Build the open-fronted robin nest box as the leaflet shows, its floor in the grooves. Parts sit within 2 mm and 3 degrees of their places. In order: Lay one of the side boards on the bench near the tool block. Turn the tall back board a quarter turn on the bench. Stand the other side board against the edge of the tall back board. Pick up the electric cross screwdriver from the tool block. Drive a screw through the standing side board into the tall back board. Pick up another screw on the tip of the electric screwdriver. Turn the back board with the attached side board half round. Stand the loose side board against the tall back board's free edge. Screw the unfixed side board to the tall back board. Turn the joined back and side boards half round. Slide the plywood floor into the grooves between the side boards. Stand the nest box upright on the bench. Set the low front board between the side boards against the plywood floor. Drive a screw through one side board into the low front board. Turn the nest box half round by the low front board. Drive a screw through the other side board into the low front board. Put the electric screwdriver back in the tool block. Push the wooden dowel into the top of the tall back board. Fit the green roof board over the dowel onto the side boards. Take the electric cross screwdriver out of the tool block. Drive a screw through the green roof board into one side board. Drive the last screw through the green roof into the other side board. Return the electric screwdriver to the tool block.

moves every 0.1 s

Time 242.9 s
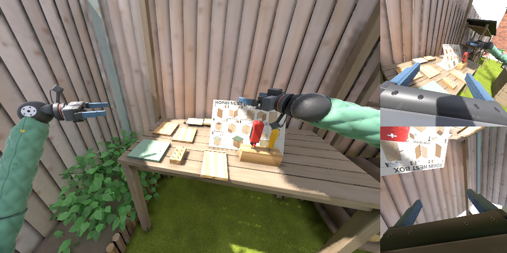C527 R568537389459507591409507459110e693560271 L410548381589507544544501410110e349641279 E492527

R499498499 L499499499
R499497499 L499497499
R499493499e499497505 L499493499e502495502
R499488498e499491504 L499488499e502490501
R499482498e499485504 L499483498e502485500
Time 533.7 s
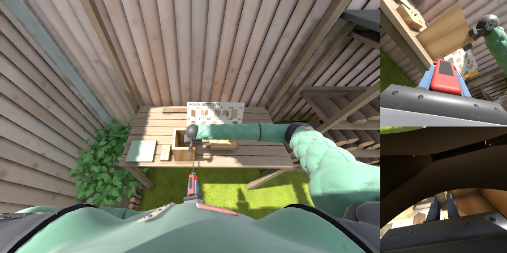C552 R507702362502598518400502500016e626622329 L506706301501501600570428500042e385673251 E500552

L499496514
hold
L500497514
hold
hold
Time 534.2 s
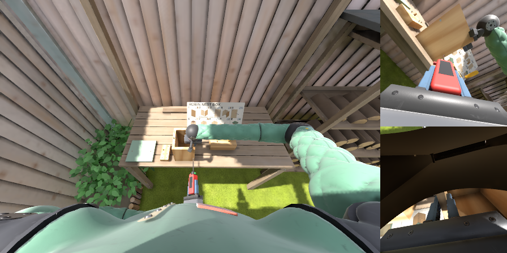C552 R507702362501598517400501500016e626622329 L506706301501501600570428500042e385673252 E500552

L500496514
hold
hold
L499497514
hold
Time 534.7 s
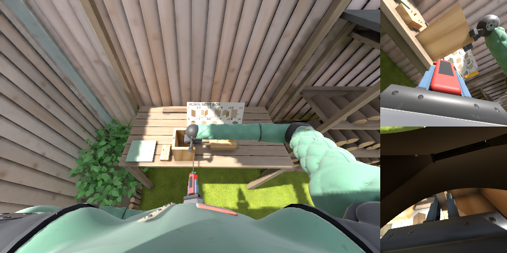C552 R507702362501598517400501500016e626622329 L506706302501501600569428500042e385673252 E500552

hold
L500497514
hold
hold
L499497514
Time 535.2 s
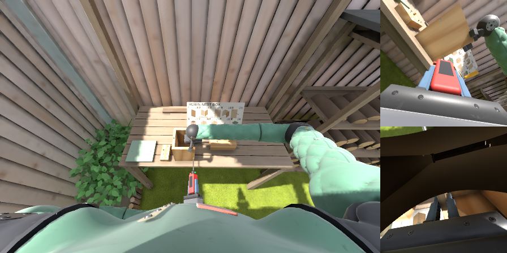C552 R507702362501598517400501500016e626622329 L506706302501501600569428500042e385673252 E500552

hold
hold
L499497514
hold
hold
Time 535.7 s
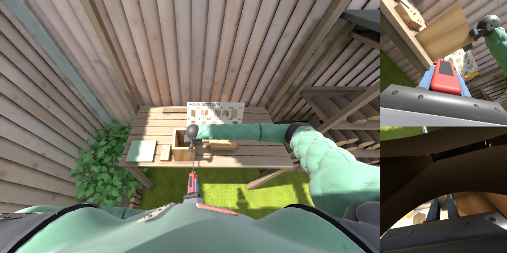C552 R507702362501598517400501500016e626622329 L506706303501500600569428500042e385673252 E500552

L499497514
hold
hold
L500497514
hold
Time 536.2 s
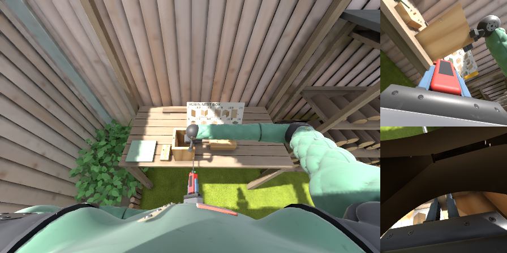C552 R507702362501598517400501500016e626622329 L506706303501500600569427500042e385673252 E500552

hold
L499497514
hold
hold
R500502492498500499500 L499497510
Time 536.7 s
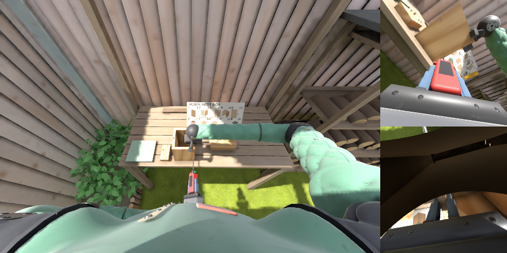C552 R507702362501598517400501500016e626622329 L506706303501500600569427500042e385673252 E500552

R500502496498500500500 L499497507
R500502498 L499498501
R500501499499500500500 L499498494
R500499499 L499498484
R500499499501500500500 L499498476
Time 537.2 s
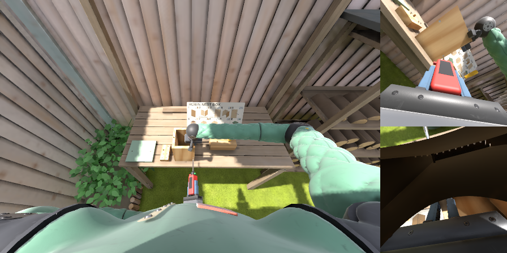C552 R507703362501599515400501500016e626622329 L506706299501500600570429499042e385673250 E500552

L499499473e500501491
L500499475e500501493
L500498485
hold
hold
hold
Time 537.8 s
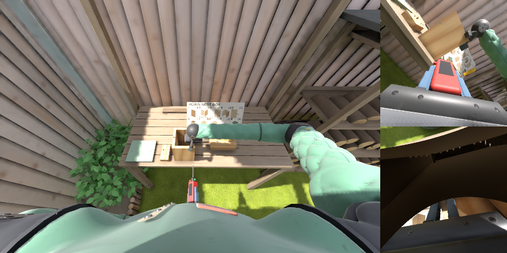C552 R507703362500599515400500500016e627622329 L506706291501500600570429499042e385674246 E500552

L494506495495500503500
L487513491488499506500
L481520486483498508500
L477523485479497510500e484493488
L476524484478497510500e483492490
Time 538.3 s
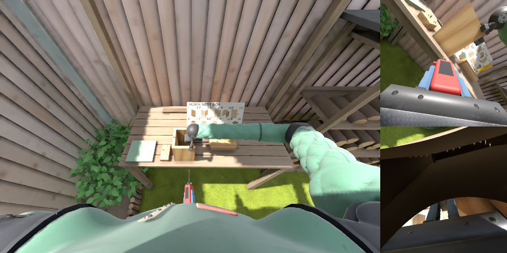C552 R507703362500599515400500500016e627622329 L499714287497522597578439516042e379672241 E500552

L476523483477498510500e484492490
L477520483477498509500e484492491
L478517484476498508500e484491494
L479513485475499506500
L482509486476500504500
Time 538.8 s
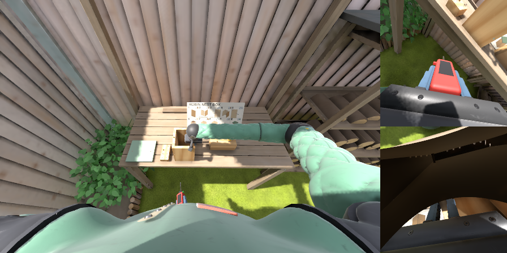C552 R507703362500599515400500500016e627622329 L487725279488561578584464541042e371667236 E500552

L483505487475500502500
L485501488475500501500
L485497487475500500500
L487496487475500499500
L487495488475499499500
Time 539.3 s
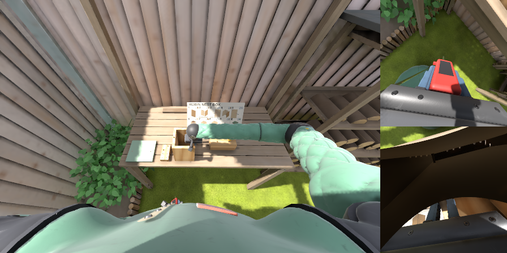C552 R507703362501599515400501500016e627622329 L479727272488590543585487552042e362661237 E500552

L487494490475500499500
L486492491475500499500
L485490493475499499500
L484486498475499499500
L483480505475499499500
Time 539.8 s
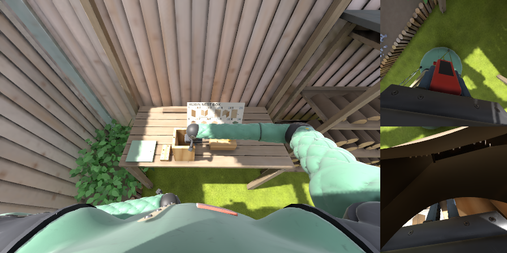C552 R507703362501599515400501500016e627622329 L471723268490599498584510553042e355655242 E500552

L483472517479498498500
L483467528483497498500
L485465538491496499500
L488465543498496500500
L491467544503496500500
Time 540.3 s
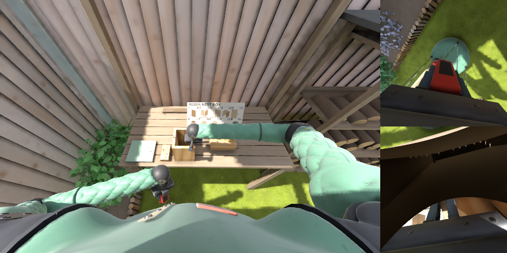C552 R507703362501599515400501500016e627622328 L463707282494596473582520554042e349648253 E500552

L493467546505496499500
L494468546506496499500
L493468546506496500500
L493467546506496500500
L493467546506496500500
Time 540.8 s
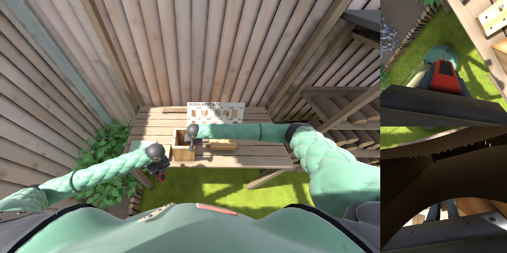C552 R507703362501599515400501500016e627622328 L459691307497598483578513561042e347642264 E500552

L493467545506496499500
L493466546506496499500
L493467545506496500500e503493523
L494467545506496500500
L494467546506496499500
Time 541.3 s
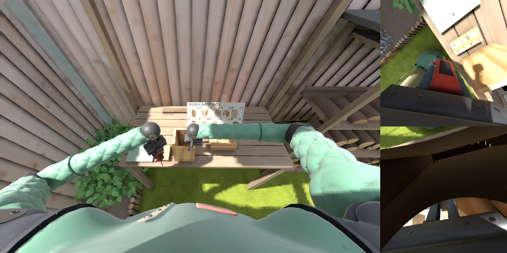C552 R507703362501599515400501500016e627621328 L455676329499600492574507567042e347637275 E500552

L494468545506496499500
L495478537505497500500
L496491526504498500500
L498501513
R500499499 L500507504
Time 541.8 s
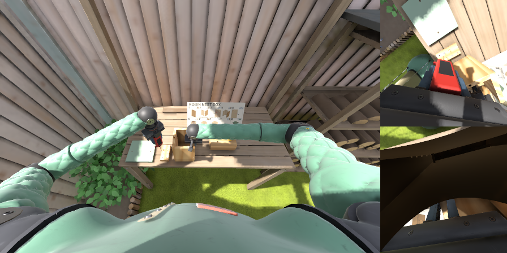C552 R507703361501599515400501500016e627621328 L452666348500600500570500571042e347633282 E500552

L501507499
L501505498
L501503498
L501503499
L501503499
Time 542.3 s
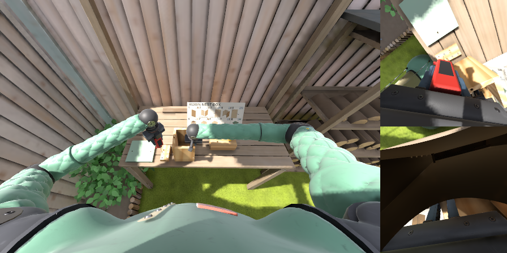C552 R507703361501599515400501500016e627621328 L452670348500600500570500571042e347634281 E500552

L501502499
hold
hold
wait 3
L502497499
hold
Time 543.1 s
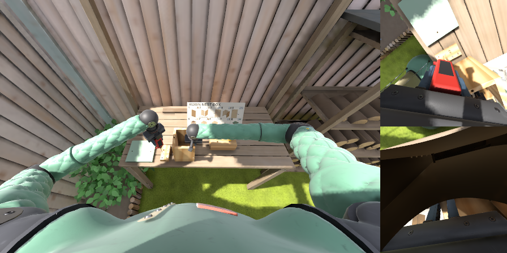C552 R507703361501599515400501500016e627621328 L452671348500600500570500571042e347634280 E500552

hold
hold
L501501501
L501505502
L501506501
L501505500
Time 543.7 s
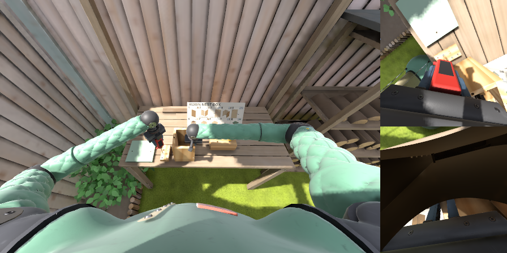C552 R507703361501599515400501500016e627621328 L452674349500600500570500571042e348635280 E500552

L500503500
L500502499
L500501499500499501500
L501499500
L500498499
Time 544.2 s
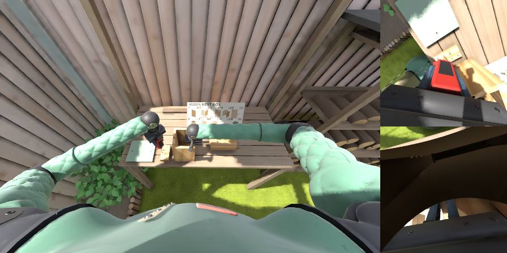C552 R507703362501599515400501500016e627621328 L452675350499600500570500572042e348635280 E500552

L500498498
L501498497
L503498497
L503498499
L502498501
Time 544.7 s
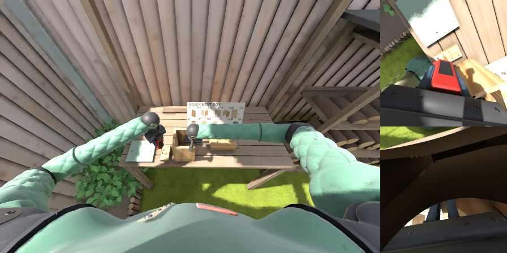C552 R507703362501599515400501500016e627621328 L452676349499600500570501572042e348636280 E500552

hold
L500499499
L500500498
L500501498
hold
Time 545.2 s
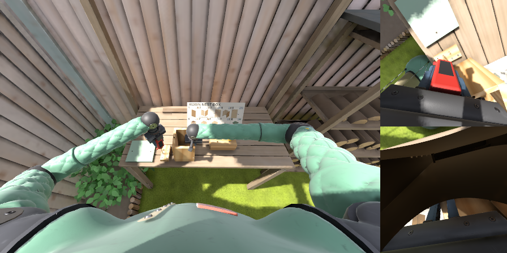C552 R507703362501599515400501500016e627622328 L452676349500600500570500572042e348635280 E500552

L501500499
L501492499e504503503
L501480499
L501473499
L501473499
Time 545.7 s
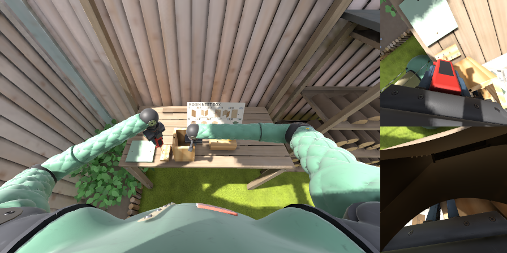C552 R507703361501599515400501500016e627621328 L452669349499600500570500572042e348635281 E500552

L501474499e497487515
L501475499e493480518
L501483499e495485514
hold
hold
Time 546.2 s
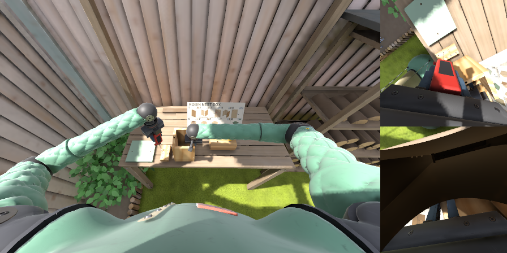C552 R507703361501599515400501500016e627621328 L452661349499600500570500572042e346628286 E500552

hold
R501499495500507500500 L489500502504498504500
R501499491500515500500 L476503505508496510500
R502499486500523500500 L463505508512493514500
R502499484500528500500 L456506509515492517500
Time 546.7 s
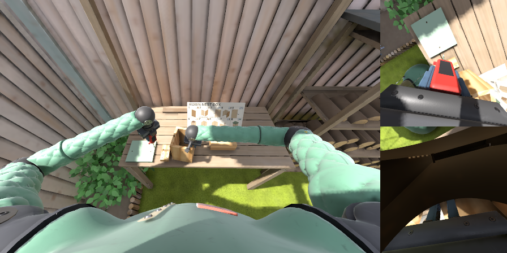C552 R508703357504599515403501525016e627625325 L440664352484598512564501577042e342625284 E500552

R501499483500529500500 L454506509516491518500
R499499484500529500500 L457507507517491518500
R497499484500529501500 L464511501519492516500
R496499483500530501500 L473515494522494514500
R494499485500529500500 L488519484523496510500
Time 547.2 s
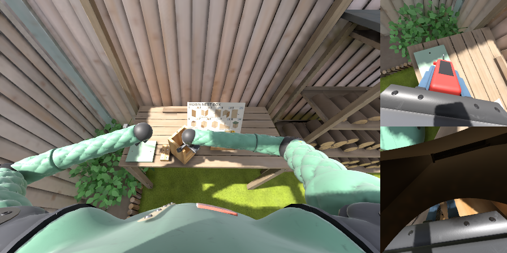C552 R506703349511599511430500571016e624636318 L422671353455580539554489584042e335620276 E500552

R491499485500529500500 L501523475525498506500
R490499487500528500500 L514525469525501502500
R490499488500528501500 L522526465525504500500
R488499489500529501500 L525527462525504499500
R487499491500529501500 L526526462524504499500
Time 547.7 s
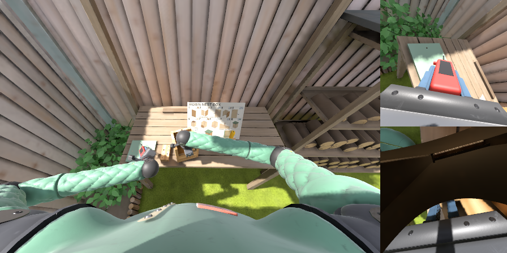C552 R500703344515599503476500597016e616648312 L430685337455554572557455569042e336630262 E500552

R485499492500529501500 L525526462524504499500
R486499494500528501500 L525524462525505499500
R485499495500528501500 L525524461525505499500e520527482
R485499497500528501500 L525524461524504499500e523528486
R484499499500529501500e479512495 L526524460525504499500e526530483
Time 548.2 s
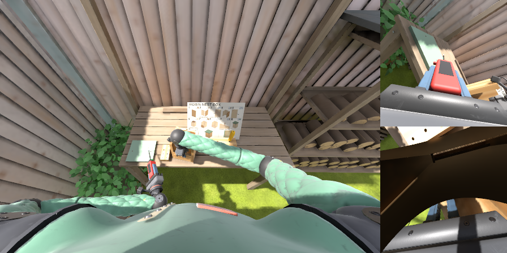C552 R493703342515599496524500597016e604659304 L442698319462521590560431541042e346645251 E500552

R484499501500529501500e487497512 L526522461523505499500e527532468
R484499503500529501500e489494515 L531518458520507500500e527531451
R485499504500529501500e486501506 L534512456515508501500e525526445
R485499506500530501500e487500506 L537503457509511502500e518516462
R486499507500529501500e487502503 L540495460503513503500e510508482
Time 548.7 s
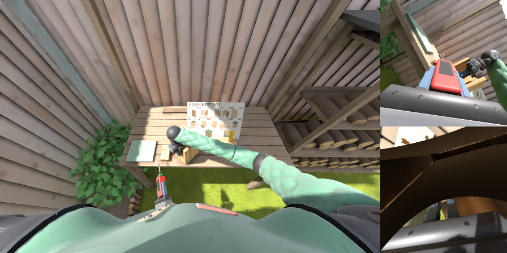C552 R484703345510599488574501567016e597659308 L460706296477491597564424508042e359659231 E500552

R487499510501530501500e484507496 L543489462497514504500e505503493
R487499510501529501500 L543485464494514505500e503502495
R491499511500526501500 L536485470494512505500e501501497
R493499510500523501500 L528488477495510504500
R495499510500522501500 L517492487
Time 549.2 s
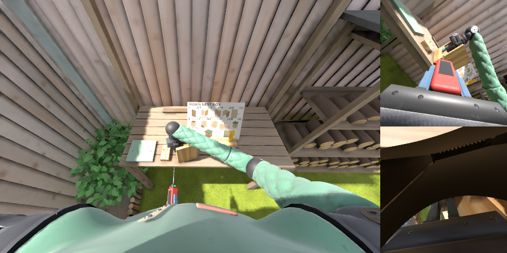C552 R478703351503599485597500525016e589664304 L478700280498500600570429501042e361660226 E500552

R495499509500521501500 L506495496
R495499508500518501500
R497499506500514501500
R499499503501508501500
hold
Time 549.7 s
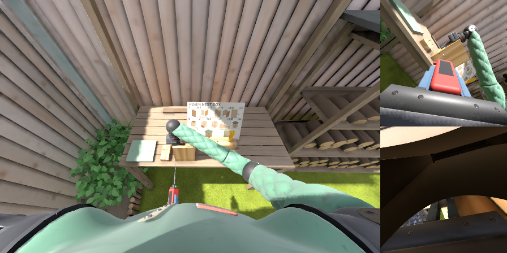C552 R477703354500599485600501501016e585667300 L479700280498500600570429501042e362660226 E500552

hold
L501500504
L501502508
L500503510
L500504510
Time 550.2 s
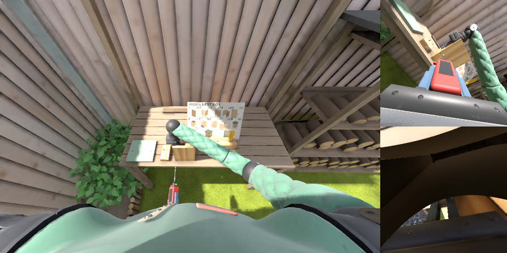C552 R476703354500599485600501501016e585667300 L479702284498500600570429501042e362660227 E500552

L501503508
L501501505
L501501504
L501501504
L501501503
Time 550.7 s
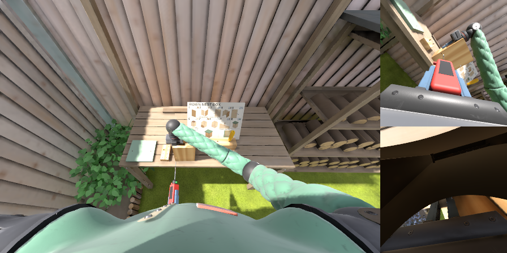C552 R476703354500599485600501501016e585667300 L479703287498500600570429501042e362661229 E500552

L501500502
L501499501
hold
hold
hold
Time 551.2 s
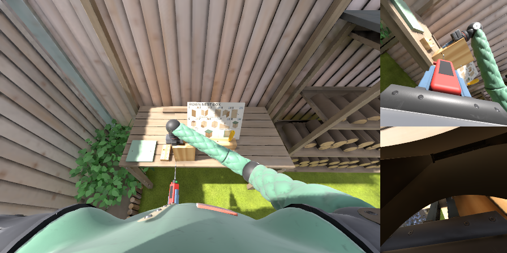C552 R476703354500599485600501501016e585667300 L479704288498500600570429501042e362661229 E500552

hold
hold
hold
L499500504501501501500
L498503509
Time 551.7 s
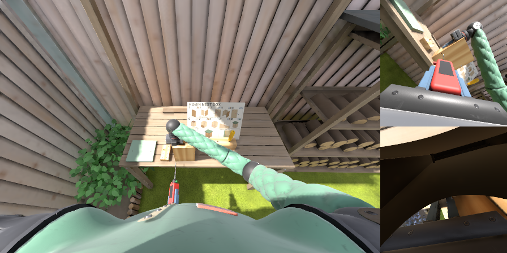C552 R476703354500599485600501501016e585667300 L478704289499499600571429500042e362661230 E500552

L497504513e498498512
L497504514
L498502511
L499501507
L500499505
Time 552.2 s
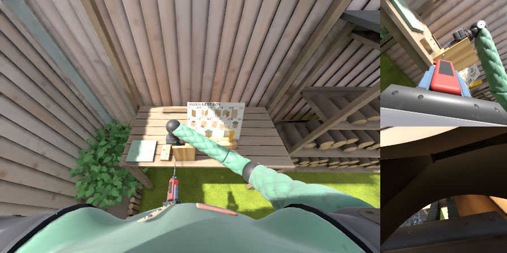C552 R476703354499599485600501501016e585667300 L477706295499499600571429500042e361660233 E500552

L501498505
L501498506
L501498506
L501498506
L501498505
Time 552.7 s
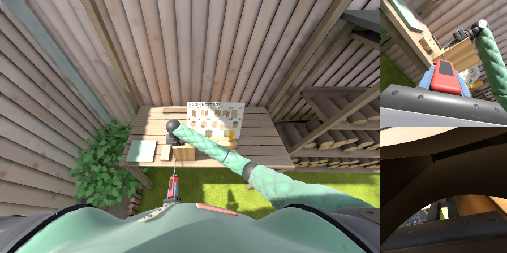C552 R476703354499599485600501501016e585667300 L477706298499499600571429500042e362660235 E500552

L501498504
L501498503
hold
L501498502
hold
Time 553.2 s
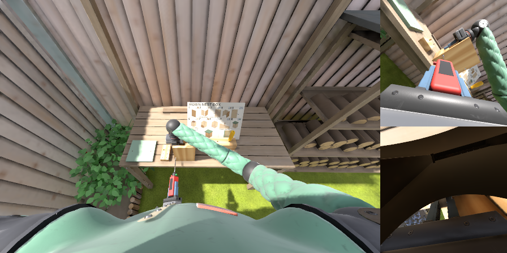C552 R477703354499599485600501501016e585667300 L477706299499500600571429500042e362660235 E500552

hold
L500498502
hold
hold
L501498502
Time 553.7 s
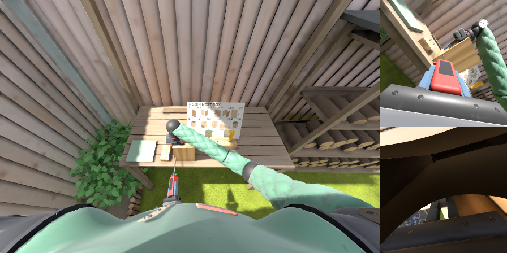C552 R477703354499599486600501501016e585667300 L477706299499500600571429500042e362660235 E500552

hold
hold
hold
R500499496 L501498503
R500499495 L501498504
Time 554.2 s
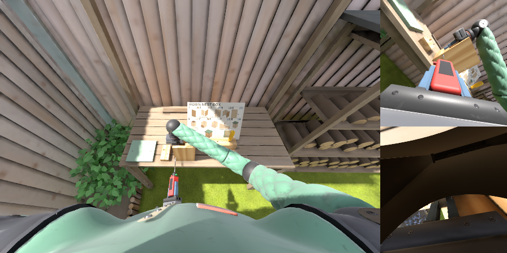C552 R477703354499599486600501501016e585667300 L477706299499500600571429500042e362660235 E500552

R500499493 L501498506
R500499492 L500498507
R500499491 L501497509
R500500490 L501497511
R500500489 L501497512
